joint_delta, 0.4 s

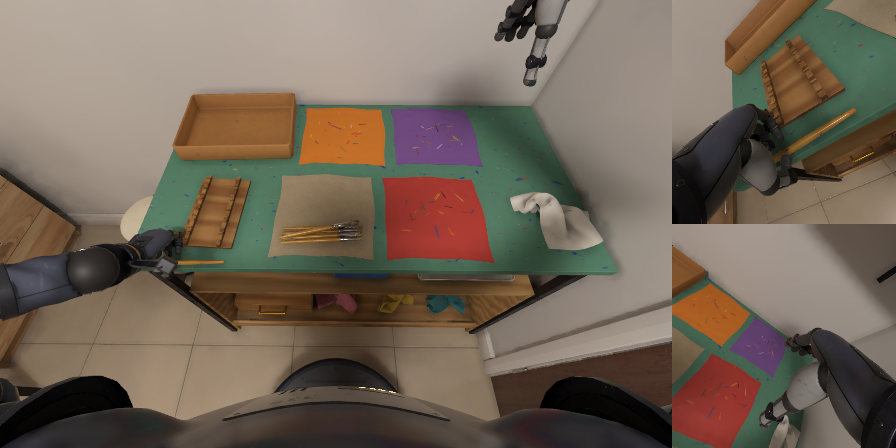R joints 80 49 -45 107 64 -103 42, 552 -261 1177, 0 0 -100, 100 0 0, 96, tips 15 -12 123, 21 106 124, 4 106 125, -13 107 122, -28 104 102. L joints 43 83 -88 119 14 -37 80, 403 368 786, 0 0 -100, -100 -1 0, 11, tips 17 -28 107, 18 -65 107, 6 -44 74, -10 -40 66, -21 -39 60. Torso joints 707. Base. Head 0 58. Camera 119 0 1404, 53 0 -85, 0 -100 0

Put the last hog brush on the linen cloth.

R500499499498499501499500 L491488498485484504512500t500500500i499500502m500500499r500500500l500500500 B500500500 E501500
